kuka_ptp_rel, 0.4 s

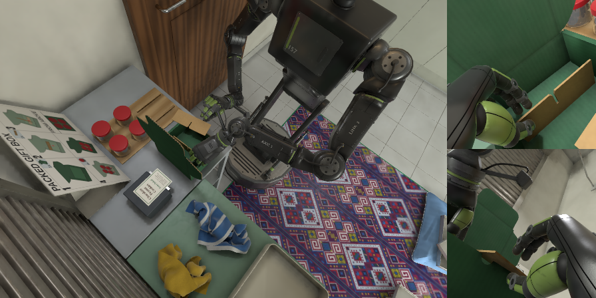R joints -8 30 -49 96 -122 -69 131, 398 -169 81, 99 -1 -14, 14 1 99, 24, tips 15 27 125, 24 66 125, 6 67 125, -10 40 66, -22 39 60. L joints 59 16 -86 92 16 -62 84, 524 -76 58, 14 -21 -97, -98 13 -17, 13, tips 15 -33 125, 24 -61 126, 6 -61 126, -10 -41 66, -22 -39 60. Torso joints 456. Base. Camera 732 170 872, -34 -22 -91, -71 69 10

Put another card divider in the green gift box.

R: PTP_REL {A1 2.84, A2 -0.57, A3 0.30, A4 -1.87, A5 1.07, A6 1.77, A7 1.12}
R: GRIP(13.4)
R: SET_thumb({thumb_x -0.1, thumb_y 7.4, thumb_z -1.3})
R: SET_index({index_x 0.1, index_y -3.3, index_z 0.4})
R: SET_middle({middle_x 0.0, middle_y -5.2, middle_z -0.1})
L: GRIP(13.5)
